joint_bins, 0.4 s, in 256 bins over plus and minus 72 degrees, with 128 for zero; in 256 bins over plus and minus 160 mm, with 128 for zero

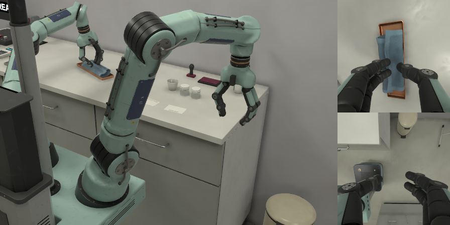R joints 21 -7 0 104 -46 92 48, 385 -475 182, 0 0 -100, -5 -100 0, 58, tips 0 -41 177, 15 39 178, -15 39 178. L joints 37 54 63 49 -96 104 -49, 755 464 62, 20 -7 -98, -92 33 -21, 13, tips 0 18 177, 15 -17 178, -15 -17 178. Torso joints 437. Camera -685 -843 766, 77 44 -46, 51 -86 2

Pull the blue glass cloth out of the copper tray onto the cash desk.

128 128 128 128 128 128 128 97 128 128 128 128 128 128 128 128 128 130 130 131 131 130 120 133 25 128 129 128 128 128 128 128 128 128 128
